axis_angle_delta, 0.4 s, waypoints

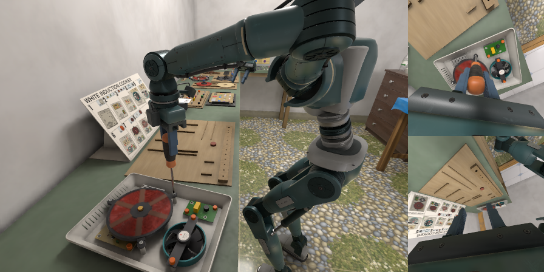R 444 -57 1022, -11 71 -70, -99 -15 -1, 46. L 216 580 992, 0 0 -100, -98 20 0, 29. Base. Camera -173 859 1275, 61 -64 -47, -73 -68 -1

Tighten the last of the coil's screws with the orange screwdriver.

right position: 0.0 0.0 0.0; rotation: -0.75 -0.56 0.35 0.4
left position: -0.1 0.2 -0.4; rotation: 0.00 0.00 -1.00 52.5; gripper: 1.6
base: 0.0 0.0 0.0
